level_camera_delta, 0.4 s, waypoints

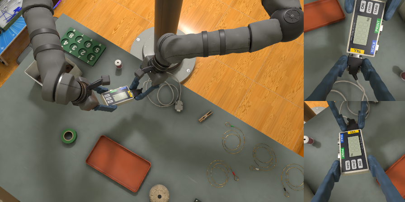R -161 825 209, 34 94 10, 48 -8 -87, 59. L -57 875 253, -49 80 -34, -49 7 87, 31. Camera 989, 0 97 24, 100 0 0

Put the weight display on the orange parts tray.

R500499500500500500491 L500500499499500501530
